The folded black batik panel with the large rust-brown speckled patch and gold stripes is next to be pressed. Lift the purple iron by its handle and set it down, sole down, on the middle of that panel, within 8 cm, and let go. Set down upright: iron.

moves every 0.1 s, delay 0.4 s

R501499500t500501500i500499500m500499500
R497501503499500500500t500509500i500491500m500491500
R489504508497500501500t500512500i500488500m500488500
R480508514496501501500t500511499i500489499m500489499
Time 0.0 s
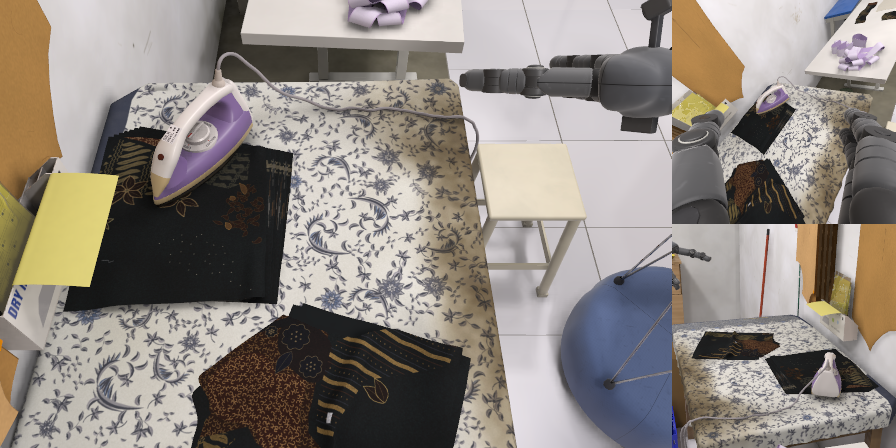C557 R554619380435548558576543549153t500408677i515590678m485590678e673535408

R474511519494501501500t500508499i500490499m500490499
R468513522492501502500t500506500i500489500m500489500
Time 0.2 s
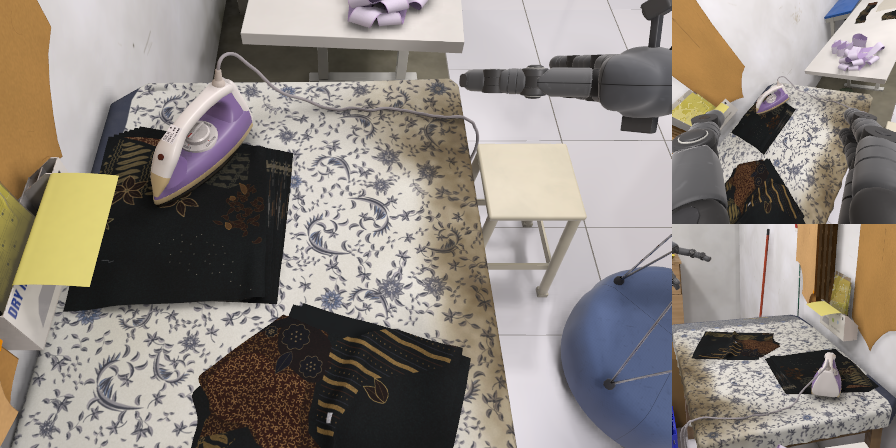C557 R554619380435548558576543549153t500409677i515589678m485589678e673535408

R464515526490501502500t500506500i500488500m500488500e470505533
R462516527489501502500t500506500i500488500m500488500e469506536
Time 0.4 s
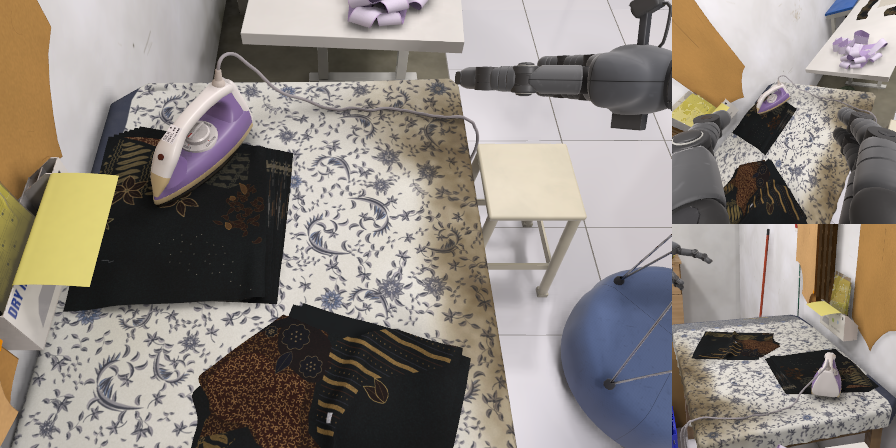C557 R551621382434549557576545548138t500419677i515579679m485579679e671535410

R461516527488501502500t500507500i500488500m500488500e468508539
R460517527488501502500t500508500i500488500m500488500e467511541
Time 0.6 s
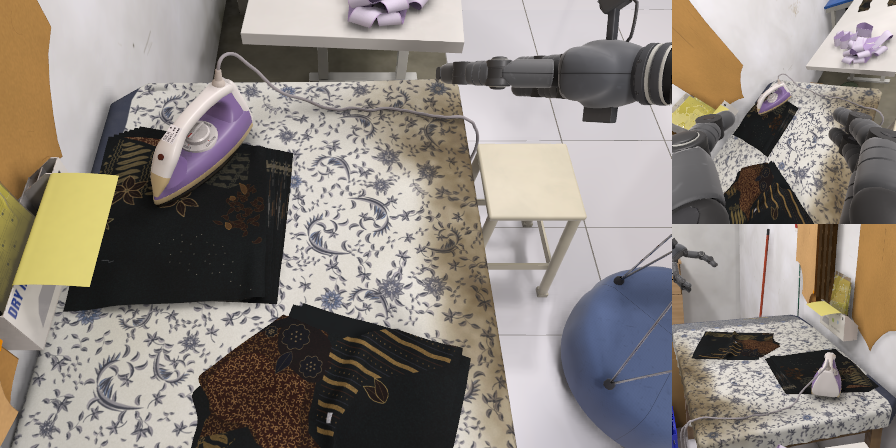C557 R544624386435551556576547545127t500424676i515573678m485573678e666536414

R460518527487502502500t500509500i500488500m500488500e467513542
R460518526487502502500t500509500i500488500m500488500e467515542
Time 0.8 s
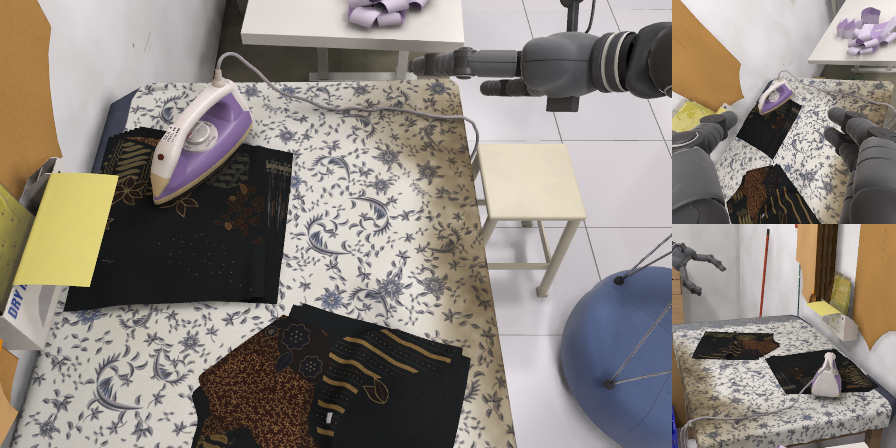C557 R536627392435555553576551540116t500427677i515565678m485565678e660537421

R460518525486502502500t500509500i500495500m500495500e460522551
R460518525486502501500t500510500i500495500m500495500e457528555
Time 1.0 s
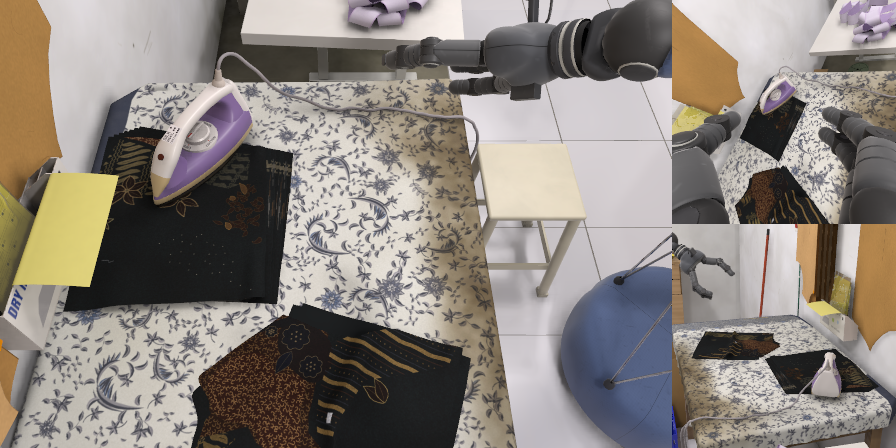C557 R528631398435558549576555535104t500432677i515558678m485558678e653539429

R459519526486503501500t500510500
R459519525486503501500t500510500e463533549
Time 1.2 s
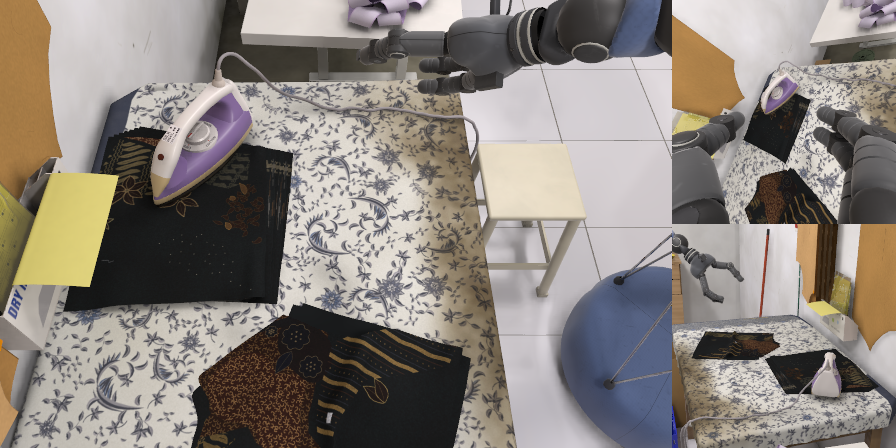C557 R519635404435562545576559528091t500437677i515551678m485551678e647541437

R460518523486503501500t500505500i500494500m500494500e463538549
R460519524486503501500t500503500i500499500m500499500e465539546
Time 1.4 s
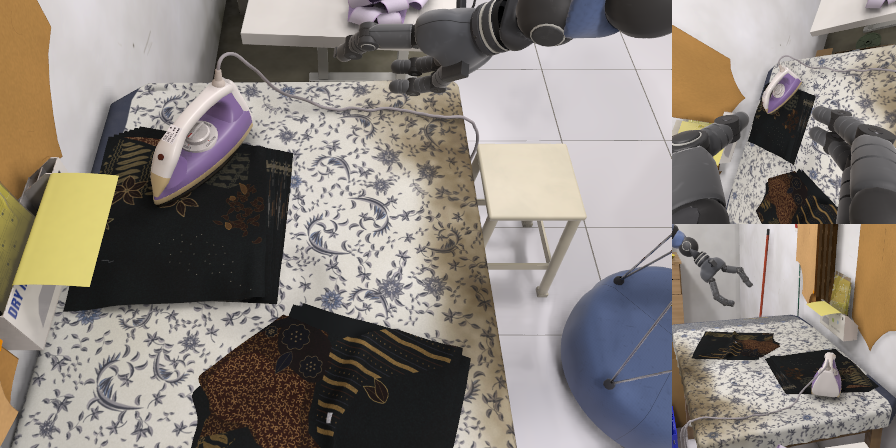C557 R511640409435565539575562520082t500443677i515547678m485547678e639545447

R459520524486504500500i500501500m500501500e465544543
R459521523486504500500e468543537
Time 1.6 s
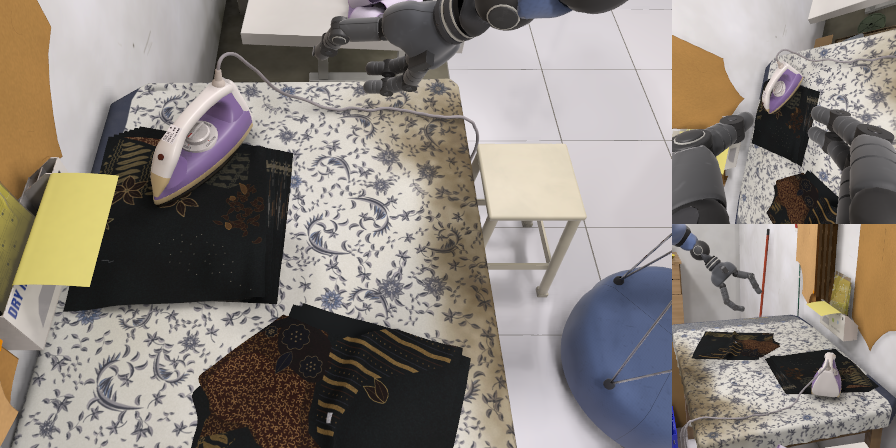C557 R502644415436569534576564512073t500449677i515545678m485545678e632551457

R458522522487504500500t500501500
R459521521488504500500
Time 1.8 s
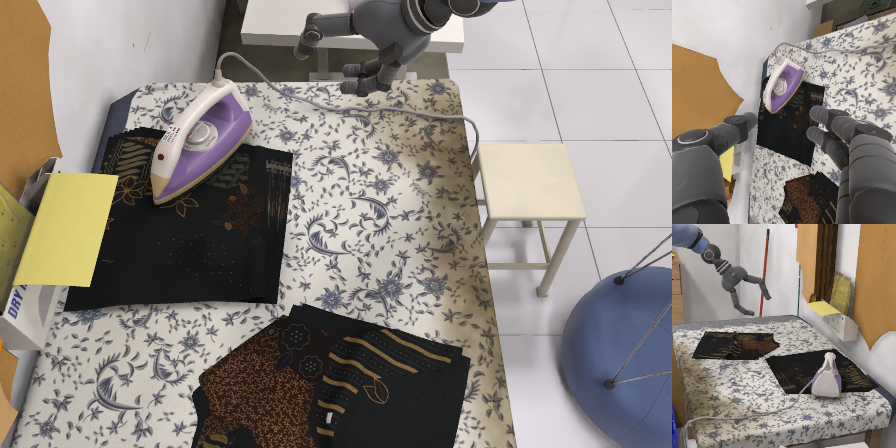C557 R493649420437572529576565504067t500453677i515542678m485542678e624558467

R460522520488504499500
R460523520488504499500
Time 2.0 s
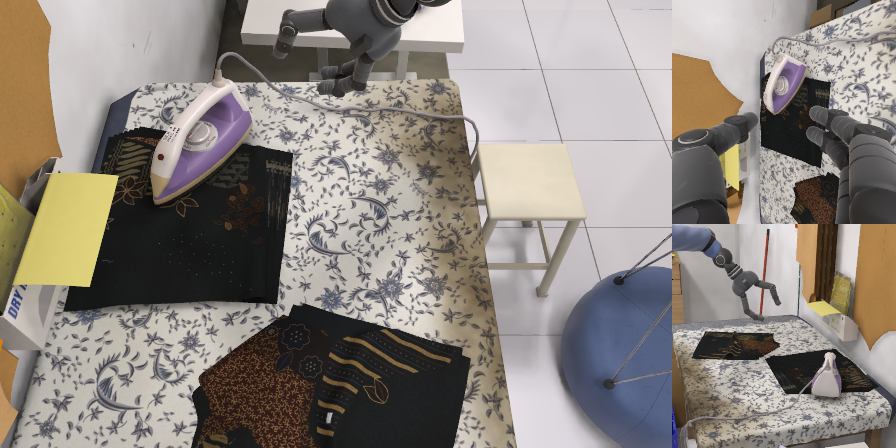C557 R485653425439575524577564494067t500454677i515543678m485543678e618566476

R459524519488503499500
R460524517489503499500
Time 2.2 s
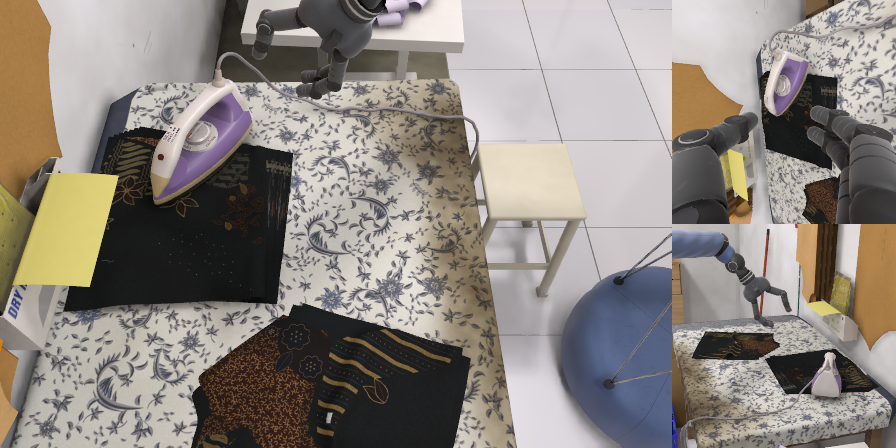C557 R475659430440578519577563486068t500454677i515544678m485544678e612574481

R461524516490504499500e479536496
R464522512491503500500e479534491
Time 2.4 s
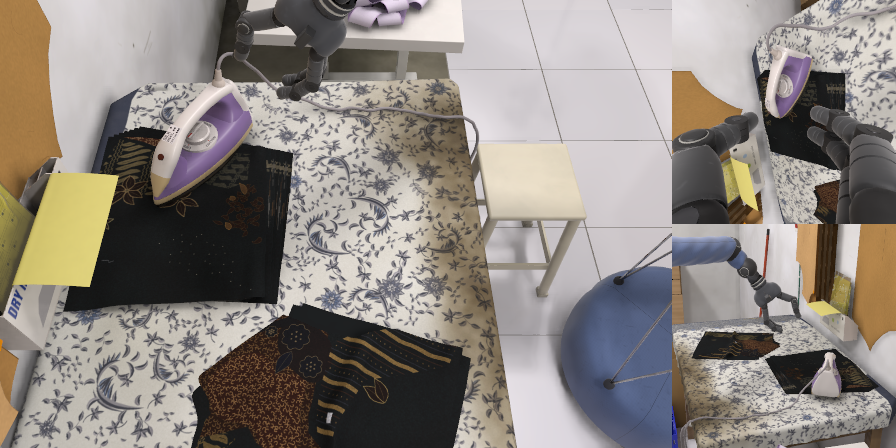C557 R467664435442580514577560478067t500454677i515544678m485544678e608581484

R468520510492503500500
R473517508494502500500
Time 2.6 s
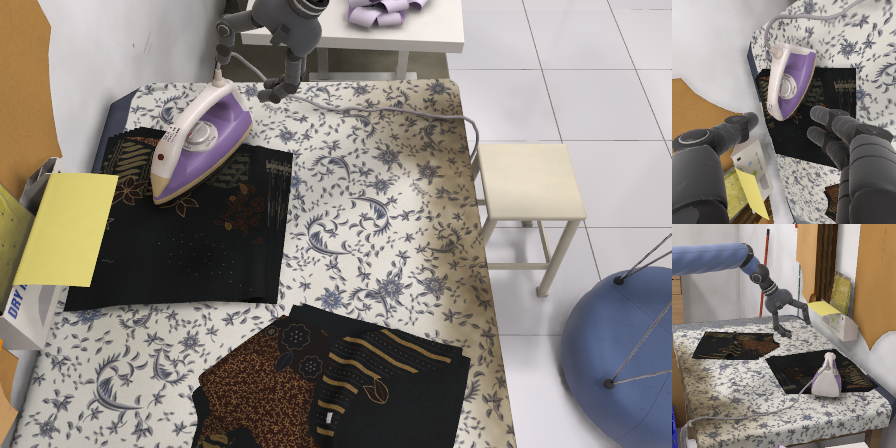C557 R458670439443582509577557471067t500454677i515544678m485544678e603589486

R477515505496501500500
R483512503
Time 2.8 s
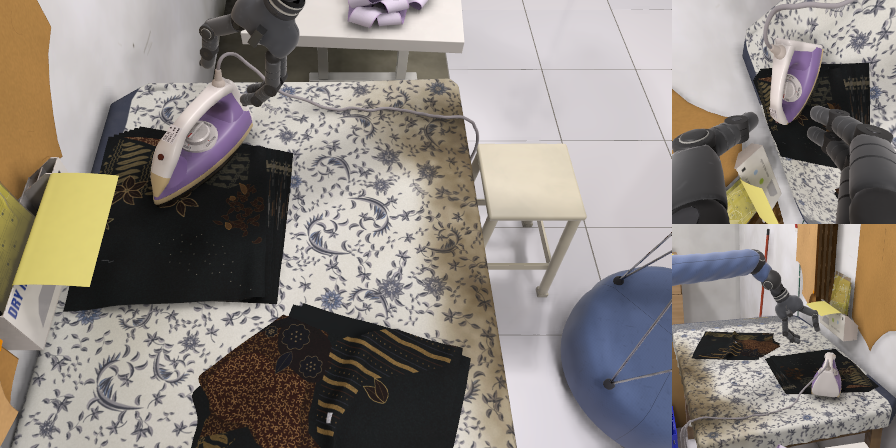C557 R450675443445583505577553465067t500454677i515544678m485544678e599596485

R487509502499501501500
R492505501
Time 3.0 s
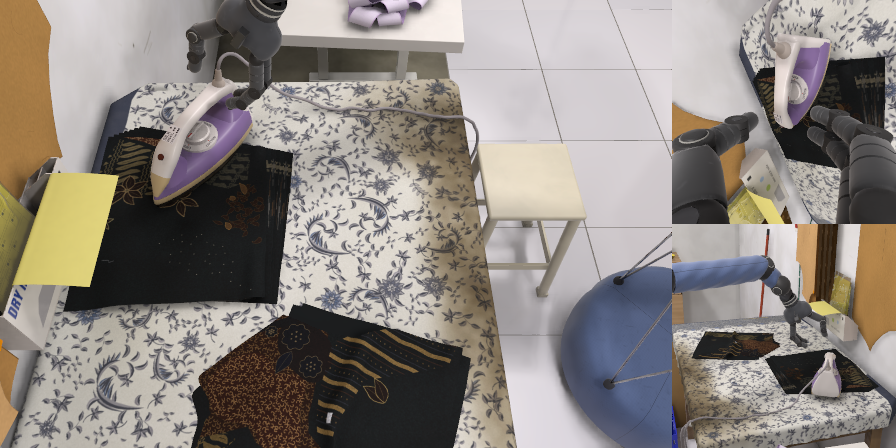C557 R443680445446584501577550460067t500454677i515544678m485544678e595602483

hold
hold
